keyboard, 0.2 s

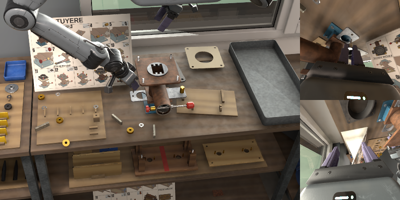R 83 1048 1563, -50 86 -8, 16 0 -99, 70. L -20 1169 1300, 37 86 34, -68 0 73, 15. Base. Camera 2075, 3 69 72, 100 -4 0

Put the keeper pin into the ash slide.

L> f5 q1 x15
